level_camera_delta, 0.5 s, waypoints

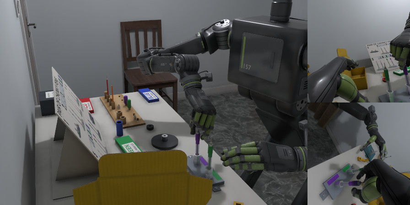R 134 479 860, -23 95 -20, 62 -2 -78, 14, tips 15 26 124, 16 67 125, 6 45 69, -10 40 63, -22 40 57. L 219 478 696, -72 61 32, 69 66 30, 96, tips 15 12 123, 21 -106 124, 4 -106 125, -13 -107 122, -28 -104 102. Base. Camera 600, 0 40 92, 100 1 0

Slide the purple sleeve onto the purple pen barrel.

R501493500500500500495t500504499i500496499m500498505r500500502l501500502 L500500500500500500500 B500500500
